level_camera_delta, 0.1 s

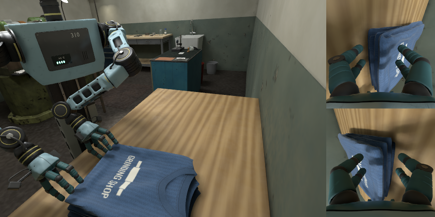R -316 451 351, 66 71 -24, -67 70 25, 70, tips 19 -43 131, 19 44 131, -19 43 131, -19 -43 131. L -251 452 527, 66 71 -25, 67 -70 -25, 70, tips 19 43 131, 19 -44 131, -19 -43 131, -19 43 131. Base. Camera 536, -3 47 88, 100 6 0

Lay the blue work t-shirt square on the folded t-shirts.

R483494506500501501499i500500500m500500500r500500500 L483494506501500502499t500501500i500500500m500500500r500500500 B500500500
